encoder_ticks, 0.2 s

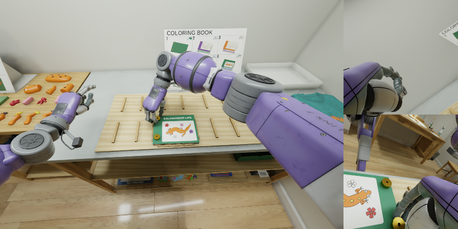R joints 105 5 -82 48 112 -91 -99, 519 37 43, 0 0 -100, -77 64 1, 20, tips 15 28 124, 24 62 126, 7 65 125, -10 41 65. L joints 59 79 -60 121 -44 -40 117, 552 293 114, 75 -8 -66, -66 7 -75, 0, tips 33 -78 95, 29 -110 121, 5 -40 64, -10 -38 59. Torso joints 382. Base. Head -3 49. Camera 179 -5 457, 65 -4 -76, -6 -100 0
3248,2106,1113,2592,3322,1015,919,20,15,28,124,24,62,126,7,65,125,-10,41,65,2719,2945,1364,3420,1551,1598,3375,0,33,-78,95,29,-110,121,5,-40,64,-10,-38,59,382,0,0,2048,2009,2610

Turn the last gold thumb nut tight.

3242,2134,1115,2638,3323,1056,982,3,16,40,122,24,60,125,6,60,124,-10,41,63,2718,2945,1364,3420,1550,1597,3375,0,32,-78,95,29,-110,121,5,-40,64,-10,-38,59,382,0,0,2048,2008,2610
